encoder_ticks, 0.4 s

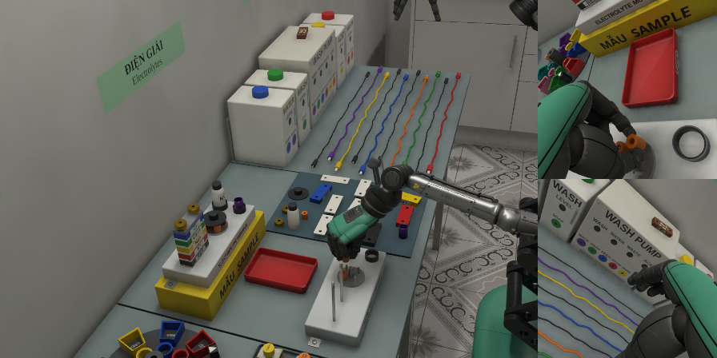R joints 130 62 -75 96 -93 98 -147, 518 -297 339, 0 0 -100, 100 0 0, 96, tips 15 -12 123, 21 106 124, 4 106 125, -13 107 122, -28 104 102. L joints 100 87 -83 102 65 -69 47, 536 493 82, 0 0 -100, -88 -47 0, 5, tips 15 -32 124, 16 -59 125, 7 -44 65, -10 -42 58, -21 -41 53. Torso joints 181. Base. Camera 292 1412 929, 34 -76 -56, -93 -35 -8
3531,2751,1192,3136,987,3160,376,96,15,-12,123,21,106,124,4,106,125,-13,107,122,-28,104,102,3188,3037,1104,3206,2784,1268,2580,5,15,-32,124,16,-59,125,7,-44,65,-10,-42,58,-21,-41,53,181,0,0,2048

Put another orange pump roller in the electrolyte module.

3531,2751,1192,3136,987,3160,376,96,15,-12,123,21,106,124,4,106,125,-13,107,122,-28,104,102,3186,3047,1105,3205,2785,1270,2576,0,16,-37,123,17,-54,124,7,-44,67,-10,-42,58,-21,-41,53,181,0,0,2048
